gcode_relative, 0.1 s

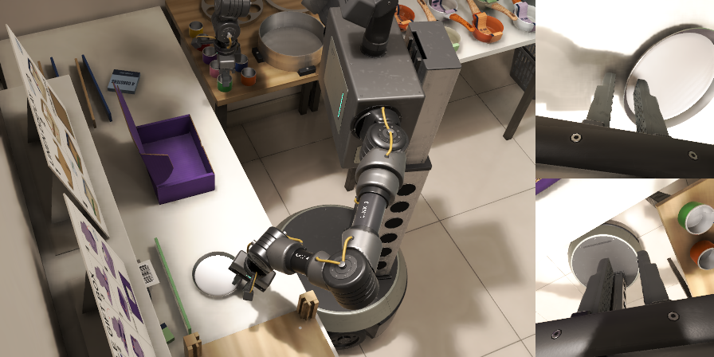R 406 -225 188, -1 -1 -100, -1 -100 1, 28. L 423 387 19, 25 -17 -95, 78 -54 30, 22. Base. Camera 580 1294 1675, -13 -60 -79, -99 14 6

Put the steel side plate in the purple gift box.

G4 P0
